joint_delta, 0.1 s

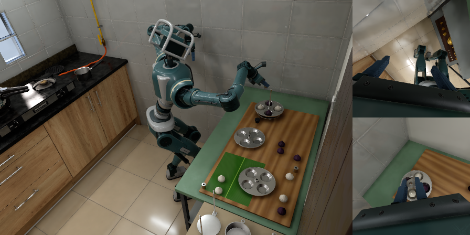R joints 118 61 -103 115 -112 71 62, 542 -269 247, 70 -4 -71, -5 -100 0, 20. L joints 13 116 21 133 132 -96 47, 251 299 266, 0 0 -100, 0 -100 0, 110. Torso joints 294. Base. Camera -265 -1489 1143, 15 78 -61, 95 -27 -12

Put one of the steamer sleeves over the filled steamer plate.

R498497500494500498497494 B500500500
